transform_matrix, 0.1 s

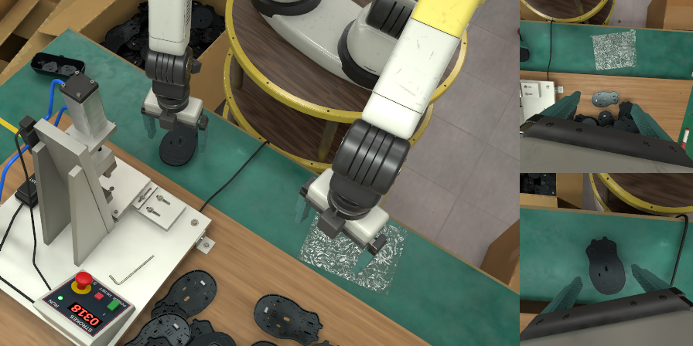R 479 -85 38, -1 0 -100, -46 89 0, 107. L 537 352 285, 0 0 -100, 0 100 0, 110. Camera 918 461 1121, -41 -28 -87, -68 73 8
right matrix: -0.888 -0.460 -0.008 0.479 -0.460 0.888 -0.003 -0.085 0.008 0.001 -1.000 0.038; gripper: 0.107
left matrix: -1.000 0.001 -0.001 0.537 0.001 1.000 -0.001 0.352 0.001 -0.001 -1.000 0.285; gripper: 0.110

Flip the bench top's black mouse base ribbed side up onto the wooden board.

right matrix: -0.889 -0.457 -0.004 0.479 -0.457 0.889 -0.002 -0.085 0.005 0.000 -1.000 0.032
left matrix: -1.000 0.001 -0.001 0.537 0.001 1.000 0.000 0.352 0.001 0.000 -1.000 0.285
